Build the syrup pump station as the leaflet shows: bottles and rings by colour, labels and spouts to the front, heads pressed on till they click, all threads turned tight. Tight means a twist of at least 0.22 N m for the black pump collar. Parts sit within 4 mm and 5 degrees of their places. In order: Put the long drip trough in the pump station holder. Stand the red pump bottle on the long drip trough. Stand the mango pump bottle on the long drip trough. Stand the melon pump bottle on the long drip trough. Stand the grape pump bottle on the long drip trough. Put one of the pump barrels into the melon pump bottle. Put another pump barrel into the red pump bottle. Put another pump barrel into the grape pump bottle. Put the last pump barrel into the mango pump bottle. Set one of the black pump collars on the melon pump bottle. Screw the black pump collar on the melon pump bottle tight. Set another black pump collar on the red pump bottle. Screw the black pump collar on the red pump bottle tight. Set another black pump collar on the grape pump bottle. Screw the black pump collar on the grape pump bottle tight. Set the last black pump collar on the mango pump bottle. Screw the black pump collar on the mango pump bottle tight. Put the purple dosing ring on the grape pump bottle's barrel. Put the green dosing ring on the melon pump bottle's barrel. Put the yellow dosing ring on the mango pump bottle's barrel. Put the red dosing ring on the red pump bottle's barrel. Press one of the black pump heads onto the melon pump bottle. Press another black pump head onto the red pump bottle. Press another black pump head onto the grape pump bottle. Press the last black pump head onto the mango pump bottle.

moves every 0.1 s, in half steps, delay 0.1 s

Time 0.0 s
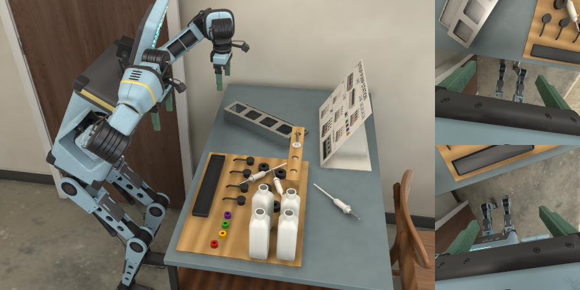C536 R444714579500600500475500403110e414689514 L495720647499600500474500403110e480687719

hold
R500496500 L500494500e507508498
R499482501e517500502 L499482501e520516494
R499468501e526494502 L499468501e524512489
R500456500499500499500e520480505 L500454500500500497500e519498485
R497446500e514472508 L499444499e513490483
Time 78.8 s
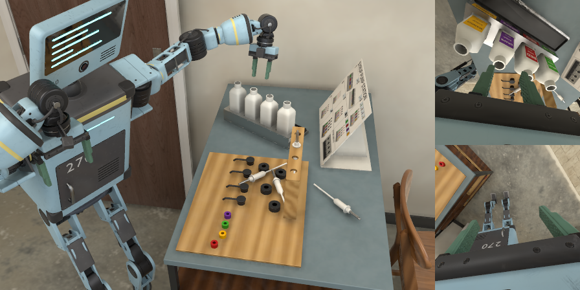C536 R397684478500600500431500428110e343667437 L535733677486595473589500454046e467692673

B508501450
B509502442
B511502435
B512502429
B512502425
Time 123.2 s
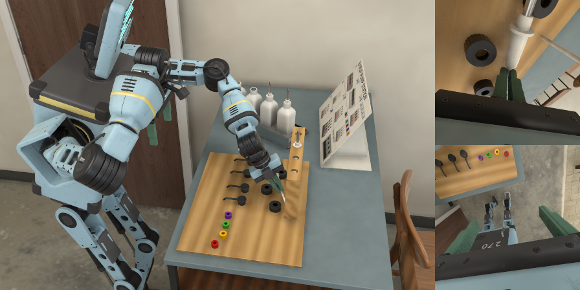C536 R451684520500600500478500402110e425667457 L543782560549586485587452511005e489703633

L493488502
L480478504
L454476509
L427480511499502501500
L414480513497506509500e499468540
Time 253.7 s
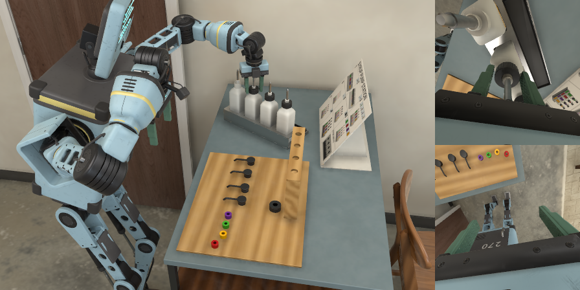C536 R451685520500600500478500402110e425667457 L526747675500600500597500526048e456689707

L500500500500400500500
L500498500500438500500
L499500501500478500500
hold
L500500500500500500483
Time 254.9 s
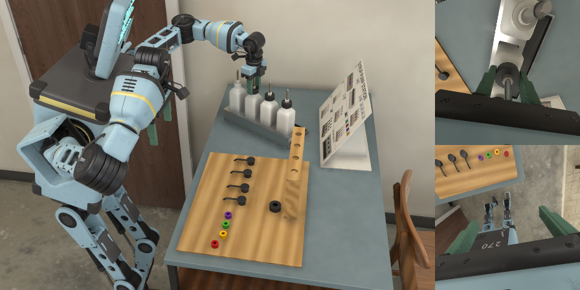C536 R451685520500600500478500402110e425667457 L526747675500600500568500573040e456688707

L500500500500586500500e500498500
L500500500500586500500
L501500499500588500500
L501500501500588500500
L501500501500586500500
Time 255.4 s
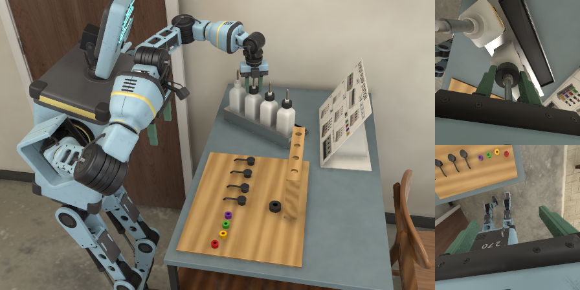C536 R451685520500600500478500402110e425667457 L526747675500600500600500499040e456689707

L501500501500586497500e499500501
L500500500501588499500
L500500500501582499500
L503500500501550499500
L501500499500518500500
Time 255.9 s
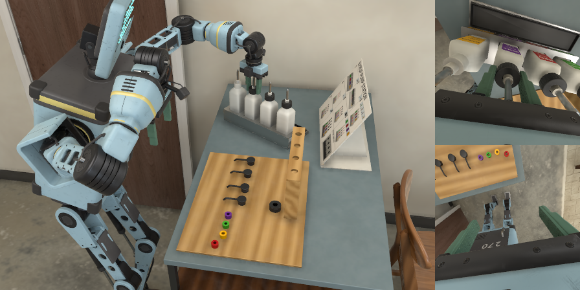C536 R451685520500600500478500402110e425667457 L526747675500600500572500430040e456689707

L501500499499506499500
hold
hold
L501500499499494499500
L501500499499488499510
hold
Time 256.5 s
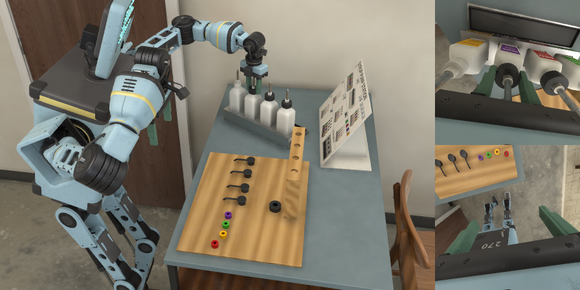C536 R451685520500600500478500402110e425667457 L526747675500600500571500429040e456689707

hold
L500500500500498500500
L500498500
L500484500
L500464500
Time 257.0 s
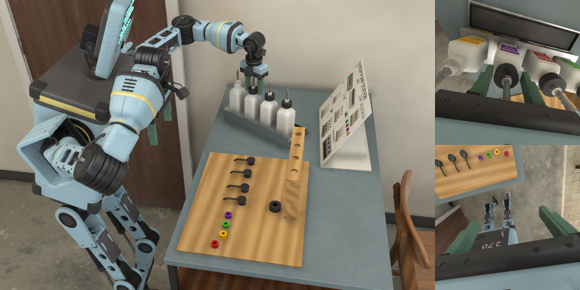C536 R451685520500600500478500402110e425667457 L526747675500600500574500432050e456689707

L497436500e496476499
L497416500e500468494
L498418496500502500500
L495436485500504500510
L490462455503512497500
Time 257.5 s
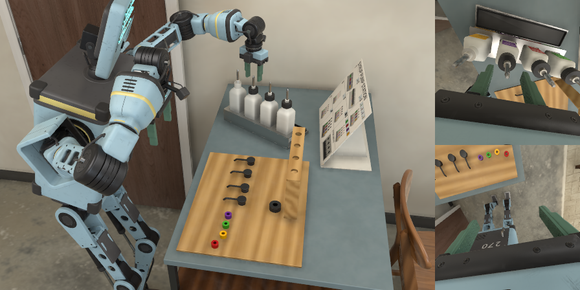C536 R451685520500600500478500402110e425667457 L526730674500600500573499432050e456684706

L486486424506518497500
L487506409506522497500
L492520403504524496500e527486474
L501530402503524494500e534488466
L506536402503524494500e542492457
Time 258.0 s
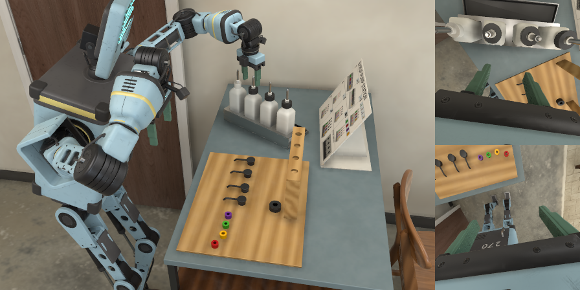C536 R451685520500600500478500402110e425667457 L522727654504600503561500420060e460680701

L512542405504522496500e546494450
L516542406503522494500
L518542405503524494500
L515542405503524494500
L515540405501522493500
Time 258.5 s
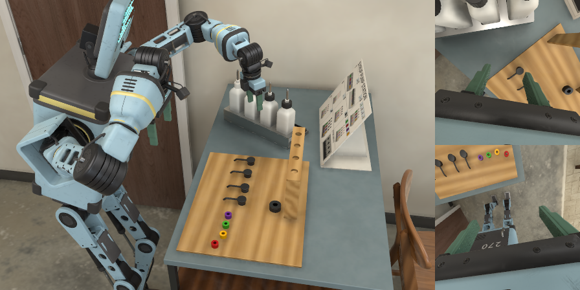C536 R451685520500600500478500402110e425667457 L525738628510599505541500409060e473679687

L513540403501522493500e539502432
L511540403501522493500
L511540403501522493500
L511542403500524494500
L512542405500524494500
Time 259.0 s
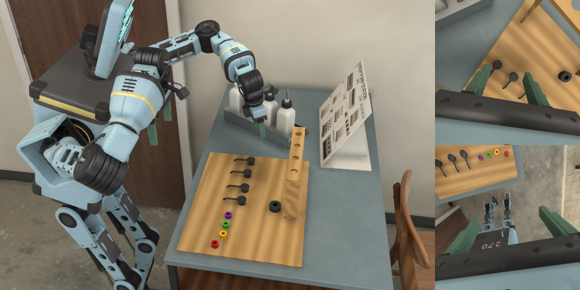C536 R451685520500600500478500402110e425667457 L528749601517599504521500402060e483681667

L513542406501522493500
L513542406500522492500
L513542403498522493500
L513542403500522494500
L513540403498522493500e502528412
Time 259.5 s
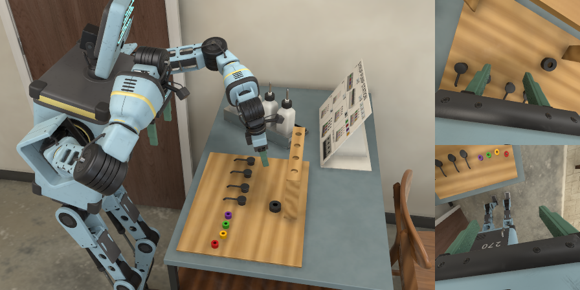C536 R451685520500600500478500402110e425667457 L531761574523597500499500400060e489689644

L512542405498522493500
L514544409498522493500
L513548419498520493500
L513540444500514494500
L512532473500506497500
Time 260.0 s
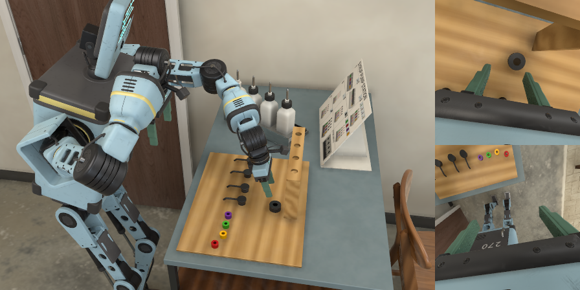C536 R451685520500600500478500402110e425667457 L533773549528596494478500402060e487700620

L508518491
hold
hold
L499500501
hold
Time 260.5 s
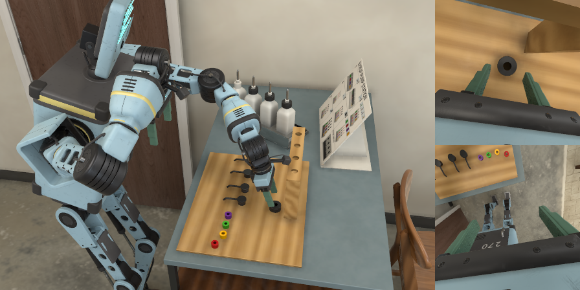C536 R451684520500600500478500402110e425667457 L535778545529596493476500403060e485703615

L500502500
L503510500
L506522500
L510534498
L513540498
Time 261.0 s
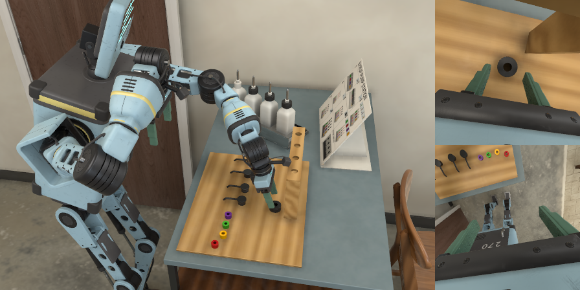C536 R451685520500600500478500402110e425667457 L535780545528596493476500403060e485705614

L510536498
L507522498
L504510501
hold
hold
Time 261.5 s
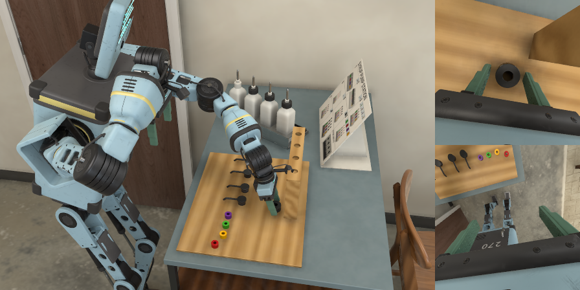C536 R451685520500600500478500402110e425667457 L538788544529596493476500403060e483711611

L500500500500500500471
hold
hold
hold
hold
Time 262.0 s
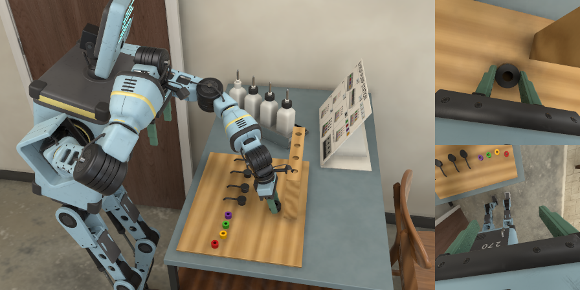C536 R451685520500600500478500402110e425667457 L538788544529596493476500403040e483711611

hold
L496486499
L490468505
L485450525500496500500
L481442550500490500500
L481444573500484500500
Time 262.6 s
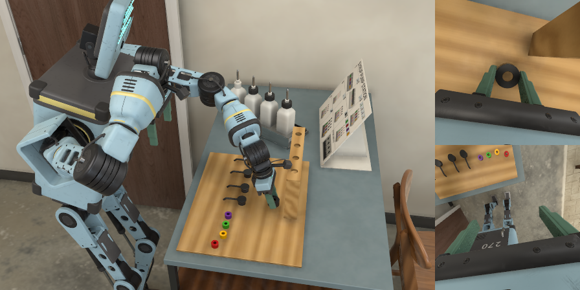C536 R451685520500600500478500402110e425667457 L536781547529595493477500403040e486705616

L482452587501482501500
L482456593500480503500
L482458595499480501500
L482458595500480500500e495454588
L482458595501480501500
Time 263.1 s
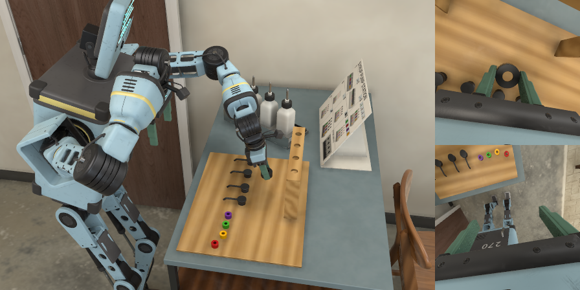C536 R451685520500600500478500402110e425667457 L531768570530595497494499400040e489692641

L482456595501480501500
L484454594501480501500
L482456595501480501500
L482458595500480500500
L482458595500480500500
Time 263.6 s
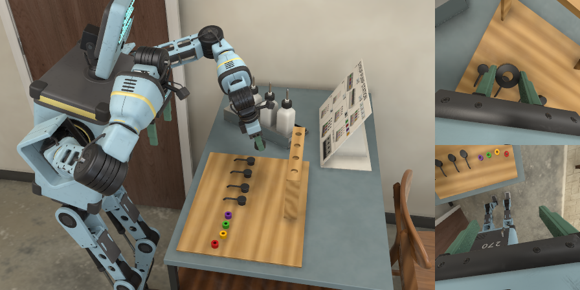C536 R451685520500600500478500402110e425667457 L527756596530595503512500401040e485683664

L482458595501480501500e459476574
L482458595501480501500
L482460595500480500500
L481462594500480500500
L481458594501480501500
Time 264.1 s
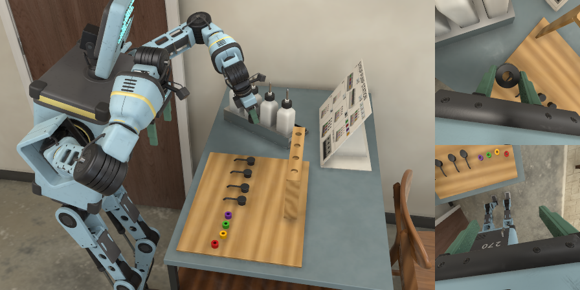C536 R451685520500600500478500402110e425667457 L522744622529595509531500405040e473678686

L482456593501480501500
L484456594500480500500e444504557
L482458595500480500500e443506553
L481460594501480501500e445512547
L481460594501480501500e448518542
